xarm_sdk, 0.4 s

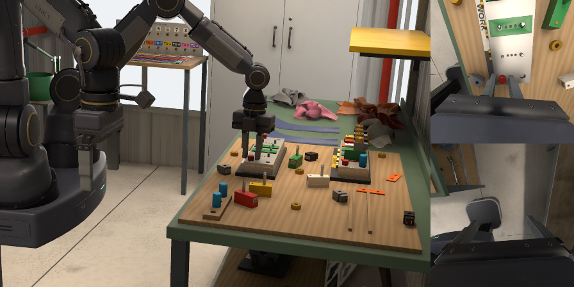R 296 -316 204, 0 0 -100, -8 -100 0, 110. L 527 325 70, 0 0 -100, 96 -27 0, 26. Base. Camera 626 -1330 562, -12 96 -27, 99 13 4
right.set_servo_cartesian([296.1, -315.6, 204.1, -179.8, -0.1, -4.8])
right.set_gripper_position(850)
left.set_servo_cartesian([527.4, 325.1, 70.3, -179.8, 0.2, 74.6])
left.set_gripper_position(204)
base.move(0.0, 0.0, 0.0)

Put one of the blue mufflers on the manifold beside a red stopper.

right.set_servo_cartesian([296.2, -315.5, 204.0, -179.8, 0.0, -4.8])
left.set_servo_cartesian([522.4, 300.5, 105.2, -179.8, 0.2, 74.6])
left.set_gripper_position(266)
